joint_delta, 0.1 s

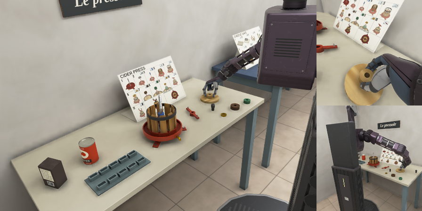R joints 22 66 -56 62 144 -29 -51, 433 -406 29, 0 42 -91, 100 1 1, 31, tips 13 16 104, 20 60 106, 5 60 105, -8 33 53, -17 33 47. Torso joints 667. Base. Camera 8 852 670, 47 -75 -47, -87 -49 -8

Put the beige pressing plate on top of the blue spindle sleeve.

R519517483533479506533485t501519496i499489498m500489497r500500498l500500498 B500500500
